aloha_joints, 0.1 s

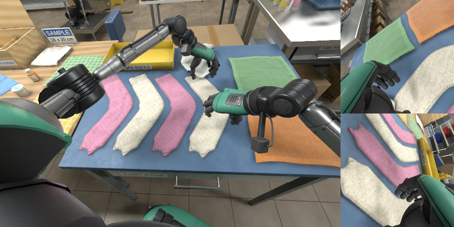R joints 53 27 -58 110 56 -65 -29, 467 59 860, 30 4 -95, 1 100 4, 62, tips 15 9 125, 21 85 126, 4 85 125, -12 86 122, -27 86 110. L joints 64 38 -48 74 80 -67 -35, 635 185 863, 0 0 -100, -57 82 0, 57, tips 15 -11 124, 21 -83 125, 4 -83 125, -12 -84 122, -26 -82 111. Torso joints 228. Base. Head 29 45. Camera 148 39 1271, 51 34 -79, 47 -88 -7
[1.125, 0.669, -0.843, 1.287, 1.389, -1.175, -0.605, 0.59, 0.015, -0.011, 0.124, 0.021, -0.083, 0.125, 0.004, -0.083, 0.125, -0.012, -0.084, 0.122, -0.026, -0.082, 0.111, 0.931, 0.475, -1.014, 1.921, 0.973, -1.136, -0.514, 0.64, 0.015, 0.009, 0.125, 0.021, 0.085, 0.126, 0.004, 0.085, 0.125, -0.012, 0.086, 0.122, -0.027, 0.086, 0.110, 0.228, 0.000, 0.000, 0.000, 0.498, 0.781]

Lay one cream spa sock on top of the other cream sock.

[1.124, 0.669, -0.843, 1.287, 1.388, -1.174, -0.604, 0.60, 0.015, -0.010, 0.124, 0.021, -0.084, 0.126, 0.004, -0.083, 0.125, -0.012, -0.084, 0.122, -0.028, -0.086, 0.110, 0.986, 0.426, -1.058, 1.908, 1.122, -1.223, -0.438, 0.64, 0.015, 0.008, 0.125, 0.021, 0.085, 0.126, 0.004, 0.085, 0.125, -0.012, 0.086, 0.122, -0.028, 0.089, 0.109, 0.228, 0.000, 0.000, 0.000, 0.497, 0.781]
